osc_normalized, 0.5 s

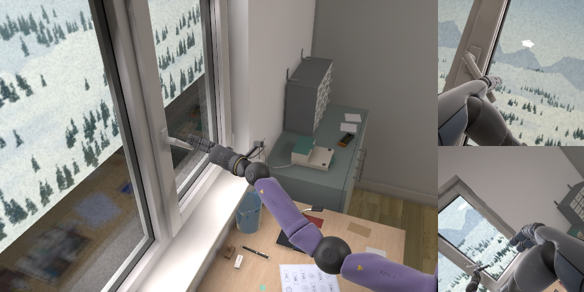R 402 -99 1464, 9 99 -7, 99 -10 -5, 83, tips 17 -11 104, 26 92 107, 7 92 107. L 778 526 1305, 91 -21 -36, -35 -84 -41, 83, tips 17 11 104, 26 -129 86, 7 -129 86. Camera -132 911 1999, 75 -33 -58, -43 -90 -5

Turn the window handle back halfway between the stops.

[0.000, 0.001, 0.000, 0.000, 0.000, 0.001, -1.00, 0.000, 0.000, 0.000, 0.000, 0.000, 0.000, 0.000, 0.000, 0.000, -0.005, 0.011, -0.019, 0.012, 0.011, 0.012, -1.00, 0.000, 0.000, 0.000, 0.000, -0.024, -0.043, 0.000, -0.023, -0.043]
